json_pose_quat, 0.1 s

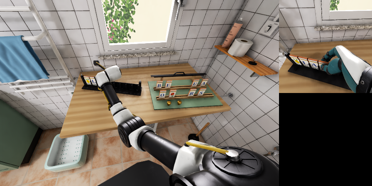R 736 -105 85, 39 45 -80, 78 -62 3, 6, tips 16 35 124, 24 55 126, 6 56 125, -11 43 56, -22 42 51. Base. Camera 90 -39 570, 62 -33 -72, -45 -89 2
{"arm": {"position": [0.736, -0.105, 0.085], "rotation": [0.123, -0.853, -0.417, -0.289], "gripper": 0.006, "thumb": [0.016, 0.035, 0.124], "index": [0.024, 0.055, 0.126], "middle": [0.006, 0.056, 0.125], "ring": [-0.011, 0.043, 0.056], "little": [-0.022, 0.042, 0.051]}, "base": [0.000, 0.000, 0.000]}

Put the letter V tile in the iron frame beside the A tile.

{"arm": {"gripper": 0.014, "thumb": [0.016, 0.031, 0.124], "index": [0.024, 0.060, 0.126], "middle": [0.006, 0.061, 0.125], "ring": [-0.011, 0.043, 0.055]}}
